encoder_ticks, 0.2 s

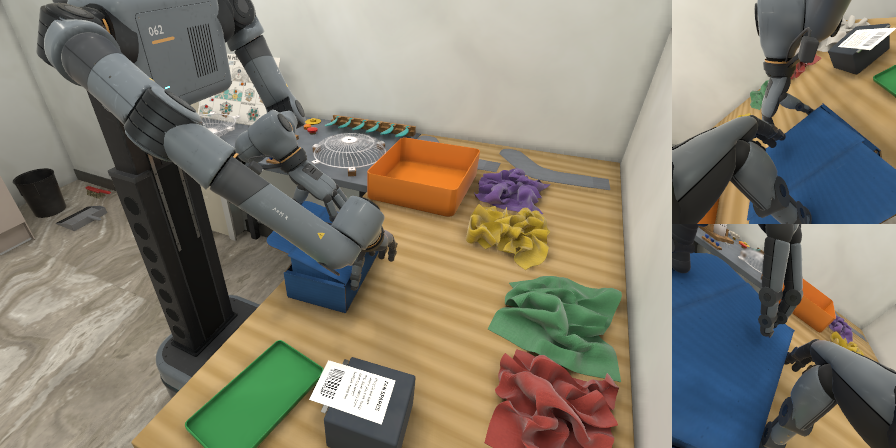R joints 69 28 -111 40 -18 52 80, 598 -60 60, -8 -1 -100, -2 100 -1, 96, tips 17 -13 122, 29 106 123, 6 107 124, -18 107 121. L joints 22 12 -60 103 -9 -94 71, 471 -43 133, -4 2 -100, -99 -12 4, 96, tips 17 8 122, 29 -106 123, 6 -107 125, -18 -107 121. Torso joints 771. Base. Camera 894 -688 639, -42 72 -55, 88 48 -4
2830,2368,789,2501,1839,2643,2958,96,17,-13,122,29,106,123,6,107,124,-18,107,121,2300,2180,1368,3224,1947,983,2860,96,17,8,122,29,-106,123,6,-107,125,-18,-107,121,771,0,0,2048

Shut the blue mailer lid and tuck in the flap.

2828,2384,795,2524,1837,2632,2959,96,17,-13,122,29,106,123,6,107,124,-18,107,121,2275,2188,1346,3205,1932,1019,2875,96,18,8,122,29,-106,124,6,-107,125,-18,-106,121,770,0,0,2048
